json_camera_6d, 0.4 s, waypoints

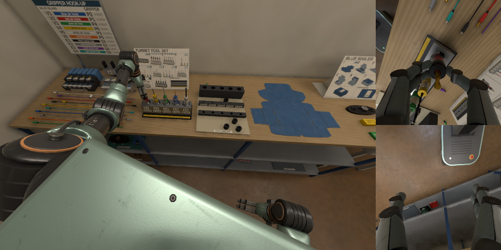R 308 394 567, 0 54 84, -91 -35 23, 126, tips 0 -75 146, 12 74 147, -12 74 147. L -290 -200 817, 0 55 83, -42 -76 50, 26, tips 0 22 145, 12 -20 146, -12 -22 146. Base. Head 24 57. Camera 737, 0 -55 -84
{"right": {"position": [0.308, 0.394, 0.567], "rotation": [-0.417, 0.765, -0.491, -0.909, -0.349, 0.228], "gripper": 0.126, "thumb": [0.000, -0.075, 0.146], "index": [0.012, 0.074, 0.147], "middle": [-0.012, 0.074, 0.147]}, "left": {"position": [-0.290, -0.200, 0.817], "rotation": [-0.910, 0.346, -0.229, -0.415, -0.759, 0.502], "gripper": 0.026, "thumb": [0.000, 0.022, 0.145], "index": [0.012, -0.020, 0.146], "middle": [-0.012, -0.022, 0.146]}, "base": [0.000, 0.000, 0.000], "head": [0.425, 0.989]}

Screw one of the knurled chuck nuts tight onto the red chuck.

{"right": {"position": [0.307, 0.394, 0.567], "rotation": [-0.414, 0.761, -0.499, -0.910, -0.345, 0.230], "gripper": 0.126, "thumb": [0.000, -0.075, 0.146], "index": [0.012, 0.074, 0.147], "middle": [-0.012, 0.074, 0.147]}, "left": {"position": [-0.289, -0.200, 0.817], "rotation": [-0.950, 0.261, -0.171, -0.312, -0.794, 0.522], "gripper": 0.011, "thumb": [0.000, -0.002, 0.135], "index": [0.012, -0.001, 0.139], "middle": [-0.012, -0.002, 0.139]}, "base": [-0.001, 0.000, 0.001], "head": [0.423, 0.989]}
